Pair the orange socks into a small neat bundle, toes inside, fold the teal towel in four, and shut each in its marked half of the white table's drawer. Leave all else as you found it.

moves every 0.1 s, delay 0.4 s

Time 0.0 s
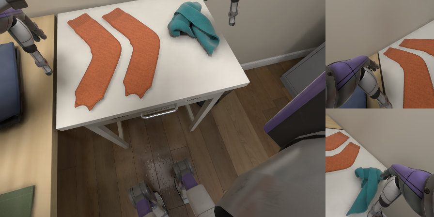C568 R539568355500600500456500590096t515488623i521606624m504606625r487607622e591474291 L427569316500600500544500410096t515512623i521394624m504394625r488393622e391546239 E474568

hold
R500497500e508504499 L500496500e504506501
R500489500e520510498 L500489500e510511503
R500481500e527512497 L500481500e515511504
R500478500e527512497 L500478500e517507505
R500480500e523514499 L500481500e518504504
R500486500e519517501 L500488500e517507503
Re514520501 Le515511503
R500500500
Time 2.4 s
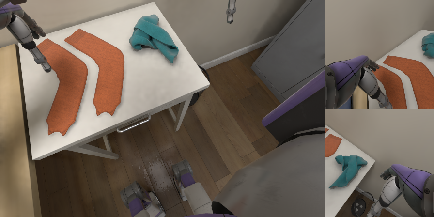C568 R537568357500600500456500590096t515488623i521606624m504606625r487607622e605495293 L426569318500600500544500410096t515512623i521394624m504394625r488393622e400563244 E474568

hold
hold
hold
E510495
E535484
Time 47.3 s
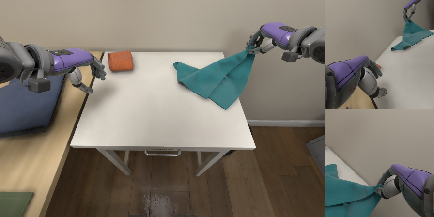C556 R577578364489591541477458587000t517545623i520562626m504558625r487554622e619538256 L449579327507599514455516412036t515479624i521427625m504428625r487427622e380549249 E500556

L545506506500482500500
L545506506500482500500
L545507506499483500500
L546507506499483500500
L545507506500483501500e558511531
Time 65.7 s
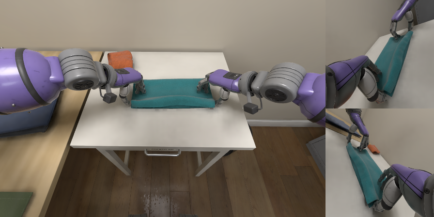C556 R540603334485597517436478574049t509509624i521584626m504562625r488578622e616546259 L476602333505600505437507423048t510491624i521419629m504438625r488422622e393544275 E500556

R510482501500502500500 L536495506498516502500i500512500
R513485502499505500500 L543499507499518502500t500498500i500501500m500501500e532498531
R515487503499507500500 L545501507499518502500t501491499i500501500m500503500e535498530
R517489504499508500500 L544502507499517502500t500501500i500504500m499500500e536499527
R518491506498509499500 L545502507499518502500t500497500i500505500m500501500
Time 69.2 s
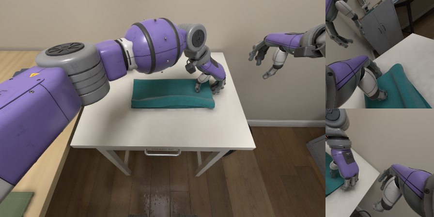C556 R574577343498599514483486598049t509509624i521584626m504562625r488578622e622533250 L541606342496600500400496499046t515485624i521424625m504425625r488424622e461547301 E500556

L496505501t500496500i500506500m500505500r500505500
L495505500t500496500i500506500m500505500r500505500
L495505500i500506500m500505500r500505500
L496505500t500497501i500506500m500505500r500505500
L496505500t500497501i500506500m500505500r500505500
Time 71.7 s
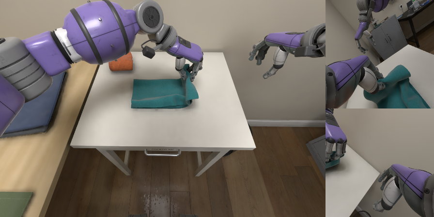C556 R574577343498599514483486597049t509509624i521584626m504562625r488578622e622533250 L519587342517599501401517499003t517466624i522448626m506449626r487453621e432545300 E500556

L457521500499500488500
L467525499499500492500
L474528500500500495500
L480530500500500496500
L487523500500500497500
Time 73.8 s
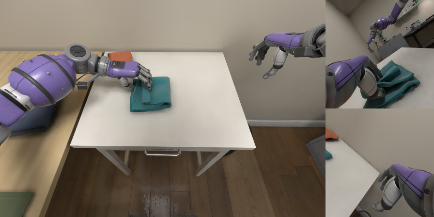C556 R574577343498599514483486598049t509509624i521584626m504562625r488578622e622533250 L482602342550587501413550499027t511478624i520433627m505438625r488436621e407564279 E500556

L499500500500500501500t504502501i500503500m499489500r500502500
R496501499 L496498500500500507500t505508501i500501500m500485500r500498500e494488504
R491501498500501500500 L492495500499500514500t506516501i500496500m500484501r500492500
R489501497 L487494501499498516500t504524500i500487500m500482500r500486500
R490502497500501500500 L482495500500497515500t503528498i500484500m500481500r500484500
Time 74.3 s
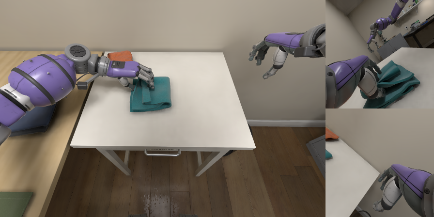C556 R574577343498599514483486598049t509509624i521584626m504562625r488578622e622533250 L482602342550587501413550499035t511478623i521418625m504437625r488422622e407564278 E500556

R490502496499502500500 L476497499500495513500t501528495i500483500m500480500r500486500
R489502496 L472497499499493510500t500522494i500487499m500482500r500488500
R489502497500501500500 L474491500499490506500t498504499i500492498r500492500
R490502497500501500500 L477484500500487503500t497495502r500493500
R490502497 L482478501500484500500t498492503r500495500
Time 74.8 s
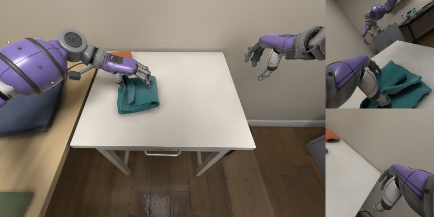C556 R570578341498599514484486598049t509509624i521584626m504562625r488578622e621534251 L474600341527596502404527496084t518506624i521406626m504408626r488407622e402555280 E500556

R489502497499501500500 L487477502500483498500e483485486
R489502497 L491483507499483499500e489486492
R490502497500502500500 L495491510498483501500
R490502497 L498496512498482501500
R490502496499501500500 L498497514498482501500
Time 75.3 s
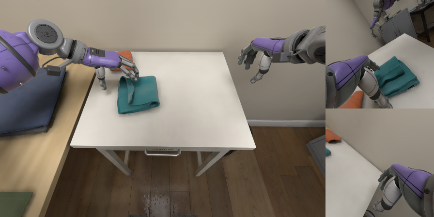C556 R564579340498599513486487598049t509509624i521584626m504562625r488578622e620535254 L462593342519598506406520473096t515513623i521399626m504393626r487393622e393549273 E500556

R490502497499501500500 L498498514497483501500
R490502497 L498499514497483502500
R489502497500501500500 L498499513498482502500
R490501497e497498507 L499498513498482502500
R489501497499501500500e496500508 L499498514498482501500
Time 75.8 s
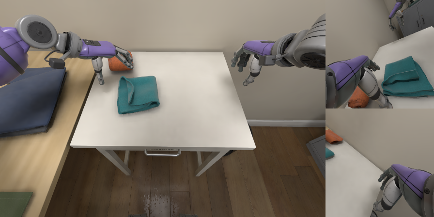C556 R559580338499599512489488599049t509509624i521584626m504562625r488578622e619537257 L459588348516598508420517443096t515512623i521399626m504393626r488393622e389544271 E500556

R490501497499501500500e495503508 L499498514498482501500
R489503496500502500500e496503507 L498498514498482502500
R490502496 L499498514498483502500
R490501497500501500500 L498497515498482501500
R490502497499501500500 L499498514498482501500
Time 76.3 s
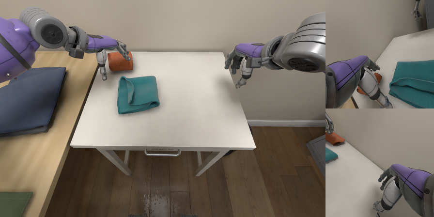C556 R553581336499599511491489599049t509509624i521584626m504562625r488578622e617538260 L458588355511599507443512419096t515512623i521399626m504393626r488393622e391542274 E500556

R489502497499501500500 L498498514498482502500e512497513
R489502497499501500500 L498498514498483502500e513495514
R490502497 L499498514498483501500
R490502497500501500500 L499499514498482501500
R490502497500502500500 L498498514498482502500
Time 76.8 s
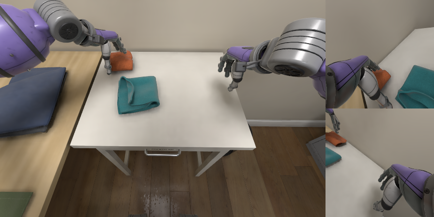C556 R547582334499599511494489599049t509509624i521584626m504562625r488578622e615539264 L457587363506600506472507404096t515512623i521399626m504393626r488393622e396542280 E500556

R489502497 L498498514498483502500
R490502497499501500500 L498502515498484502500
R490502497499501500500 L498507516498486502500
R490502497 L498516519498491501500
R490502496500501500500 L497524521
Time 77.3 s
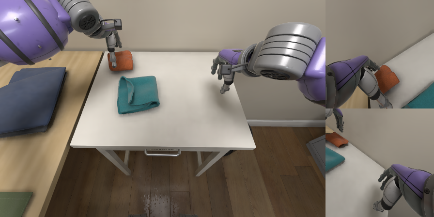C556 R542583332499599510496490599049t509509624i521584626m504562625r488578622e612541269 L455586371502600502506502400096t515512623i521399626m504393626r488393622e404540287 E500556

R490502496500502500500 L498530516
R489502497 L499532509
R489502497499501500500 L499530504e505511499
R490501497 L500527501e504509499
L500518500
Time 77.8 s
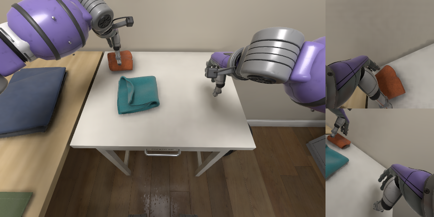C556 R536584331499600510498490600049t509509624i521584626m504562625r488578622e608544273 L454593380500600499523499403096t515512623i521399626m504393626r488393622e415542294 E500556

R498500499 L500508499i500495498
Li501494498
Li501494498m500501500
Li502494498
hold
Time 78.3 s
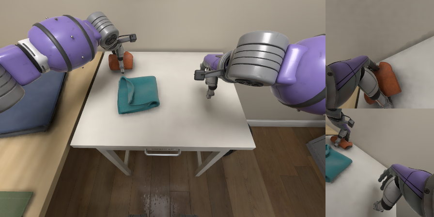C556 R532584329500600509500491600049t509509624i521584626m504562625r488578622e604545277 L454605383500600501522501402096t515512623i520398625m504393626r488393622e419548295 E500556

hold
L500505499
Lt500492502i501504502m500505500r500504500
Lt500486501i500511502m500510500r500509500
Lt500485501i500514502m500513500r500511500
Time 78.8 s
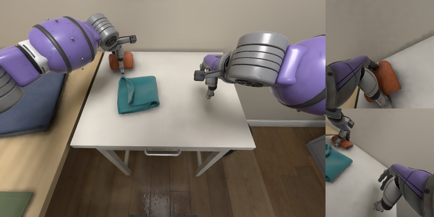C556 R532584329500600509500491600049t509509624i521584626m504562625r488578622e604545277 L454605382500600502522502403096t515512623i521391623m504393625r488393622e419548294 E500556

Lt500489500i500516502m500513501r500511500
Lt499489500i500517502m500513501r500511500
Lt499488500i500516501m500512500r500511500
Lt500495500i500514501m500512500r500511500
Lt500496500i500513500m500511500r500504500
Li500512500m500505500r500505500
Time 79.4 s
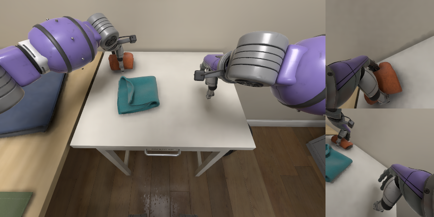C556 R532584329500600509500491600049t509509624i521584626m504562625r488578622e604545277 L454605383500600502522502403076t515495625i521402624m504405625r488407622e419548294 E500556

Li501506500m500504500
Lt500502500i501501501m500501500r500504500
Lt501487498i500509500m500505499r500504500
Lt502474495i500516499m500508498
Lt503468492i500521497m500511498r500503500
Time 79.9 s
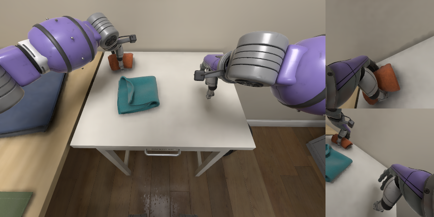C556 R532584329500600509500491600049t509509624i521584626m504562625r488578622e604545277 L454605383500600502522502403054t515487625i520416625m504420625r488419622e419548294 E500556

Lt501480495m500510499r500506500
Lt500495499i500510499r500508500
R500500501 Lt500502501i500506500m500505500r500508500
Lt500503501i500505500m500504500r500506499
Lt499503501i500503500
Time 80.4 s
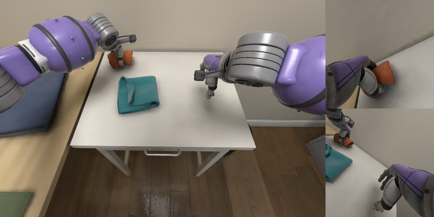C556 R532584329500600509500491600049t509509624i521584626m504562625r488578622e604545277 L454605383500600501522501403020t517463620i521428624m504428624r488424622e419548294 E500556

Lt499503501i500502500m500501500r500503500
Lt499503501i500501501
Lt499502501
Lt500501501i500501501
Lm500501500
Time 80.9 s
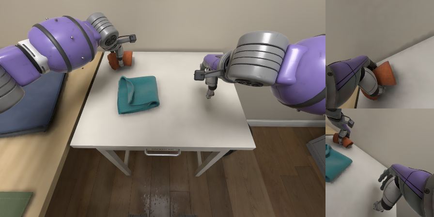C556 R532584329500600509500491600049t509509624i521584626m504562625r488578622e604545277 L454605383500600501522501403025t516471623i521429624m504433625r488434621e419548294 E500556

hold
Lr500502499
Lm500501500
hold
Lr500501500
hold
Lt499499500
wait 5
L500504498
L500494496
L500481494
L501468492m500501500r500501500
L503461488500501500500i500501500
L507464479500504500500m500501500e482483494
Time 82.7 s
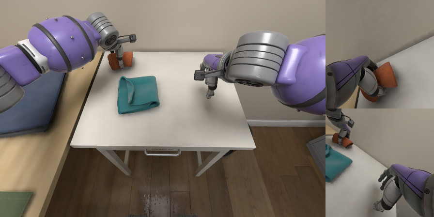C556 R532584329500600509500491600049t509509624i521584626m504562625r488578622e604545277 L454605382500600501522501403030t515476625i521429625m504433625r488436622e419548294 E500556

L511469470500508500500i500501500r500501500
L515475462501510500500m500501500
L518478457501511500500
L519479454500511500500t500498500i500501500m500501500r500501500
L519479453500511500500e484490489
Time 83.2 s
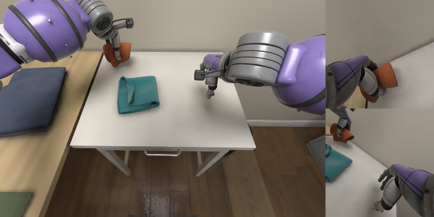C556 R532584329500600509500491600049t509509624i521584626m504562625r488578622e604545277 L456589376500600501520501402030t515476625i521430626m504433625r487436622e412541292 E500556

L519479454500511500500m500502500r500502500e487489491
L517482458500510500500i500502500e489492492
L510489475500507500500t500497500
L503496492t500497499
Li500502499m500502499r500502499
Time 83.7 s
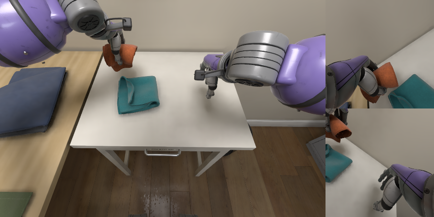C556 R532584329499600509500491600049t509509624i521584626m504562625r488578622e604545277 L465577353500600503501503400029t515475625i521430626m504434625r487437622e401537285 E500556

Lt499497499
Lm500502500
Li500501500
hold
hold
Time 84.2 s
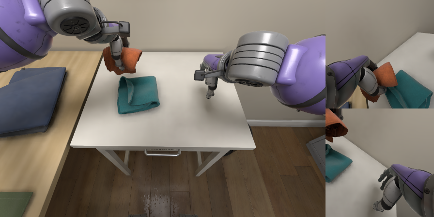C556 R532584329500600509500491600049t509509624i521584626m504562625r488578622e604545277 L469572342500600504491504401026t516474625i521431626m504435625r487438622e398535283 E500556

hold
hold
hold
hold
R479504506498498503500t506506501i500494500m500506500r500501500 L482498501
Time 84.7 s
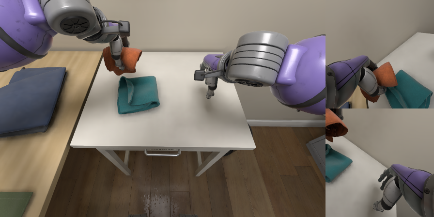C556 R532584329500600509500491600049t509509624i521584626m504562625r488578622e604545277 L469572342500600504491504401025t516474624i521432625m504436626r487439622e399535283 E500556

R457508512496495506500t506500501i500500499m500518500r500507500e472508525 L463495502500499500500
R448509515495494506500t505498501i500502500m500517500r500508500e466508528 L454494502
R449508515495493507500i500504500m500516500e466509524 L455493501500499500500
R452509514495493507500r500502500e468510519 L457494501500499500500
R451510514495494508500e465510518 L457494502500498500500
R454511511496495507500e467509514 L462495502
R457513508497496505500 L467495501500499500500
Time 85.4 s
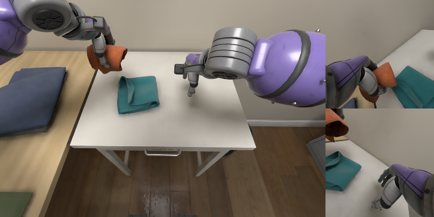C556 R517587333493600503494496600055t514510625i521583625m504577626r488584622e595548285 L456570342500600504492504400025t516474624i521432625m504436626r487439622e391534275 E500556

R464516504499497503500 L474496501
R469518500 L481498500
R473515497 L489498500
R475511496 L495499500
R476507497e479503504
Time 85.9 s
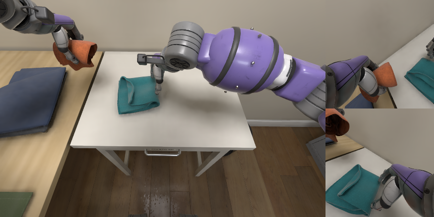C556 R493592339482598494484503599062t515509625i521585625m504585626r487586622e576553294 L437567343500600504494504400025t516474624i521432625m504436626r487439622e382531262 E500556

R475502497e478500505
R475499497e478500504 L500500500
R476500496e478501503
R476502496e478501502
R476503496e478501501
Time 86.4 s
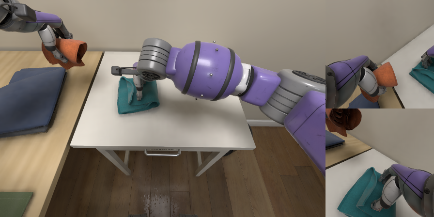C556 R476600338480598493482504598062t515509625i521585625m504585626r487586622e563558296 L429567343500600504494504400025t516474624i521432625m504436626r487439622e380531259 E500556

R477500496e479500501
R479495496e480498501
R485484497e486492503
R492474496
R509473495502501499500 L500500500
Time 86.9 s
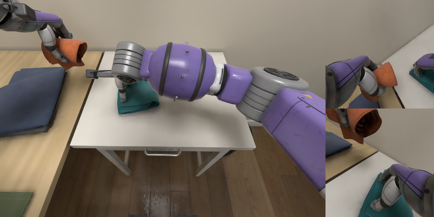C556 R462600336480598493482504598062t515509625i521585625m504585626r487586622e550558298 L429566343500600504494504400025t516474624i521432625m504436626r487439622e380531259 E500556

R525477495503502497500
R539482496503503495500
R548486495503504494500e537491500
R553490495504504494500e542491498
R552493496504503495500e542493495
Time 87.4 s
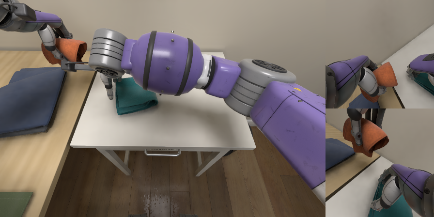C556 R456592334480598493482503598062t515509625i521585625m504585626r488586622e545554299 L429566343500600504494504400025t516474624i521432625m504436626r487439622e380531259 E500556

R553495496502503495500e544495491
R553497496501503496500e544495487
R554500497501504497500e545496483
R556502497501504497500e547497478
R554502497501503496500e543496476
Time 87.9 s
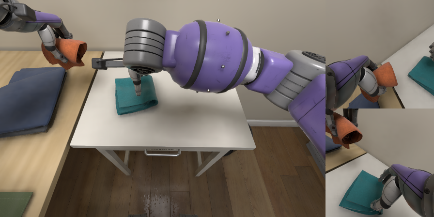C556 R483584332489599503489496599062t515509625i521585625m504585626r487586622e565550299 L429566343500600504494504400025t516474624i521432625m504436626r487439622e380531259 E500556

R553502497502503496500e541494473
R553503497502504497500e540493470
R549503497501504498500e535491470
R531502498500502498500e522494480
hold
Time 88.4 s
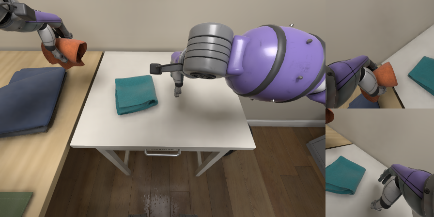C556 R512583330496600506495493600062t515509625i521585625m504585626r487586622e589548289 L429566343500600504494504400025t516474624i521432625m504436626r487439622e380531259 E500556

hold
hold
hold
hold
hold
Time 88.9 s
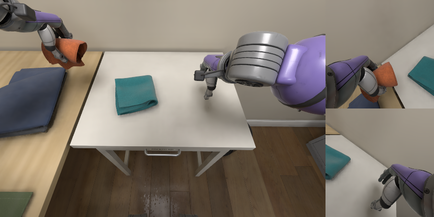C556 R532585329500600509500491600062t515509625i521585625m504585626r487586622e604545277 L429566343500600504494504400025t516474624i521432625m504436626r487439622e380531259 E500556

B498500500
B496500500
B495500500
B494500500
B493500500
B492500500
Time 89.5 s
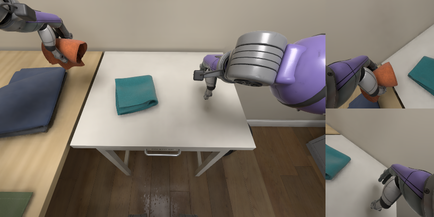C556 R532585329500600508500492600062t515509625i521585625m504585626r487586622e604545277 L429567343500600504494504400025t516474624i521432625m504436626r487439622e380531259 E500556

B491500500
B490500500
B490500500
B490500500
B490501500
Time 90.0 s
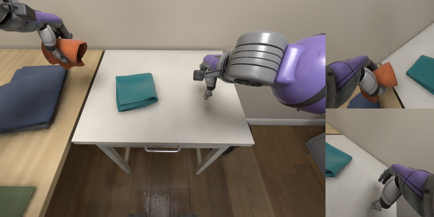C556 R532585329500600508500492600062t515509625i521585625m504585626r487586622e604545276 L429567343500600504494504400025t516474624i521432625m504436626r487439622e380531259 E500556

B490501500
B490500500
B491500499
R501500500 B493500499
B494500500
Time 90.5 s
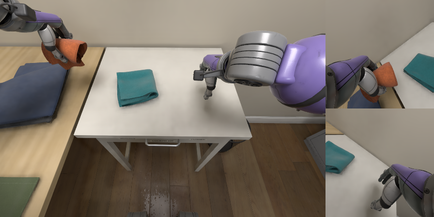C556 R532585329500600508500492600062t515509625i521585625m504585626r487586622e604545276 L429566343500600504494504400025t516474624i521432625m504436626r487439622e380531259 E500556

B495500500
B496500500
hold
hold
B499500500
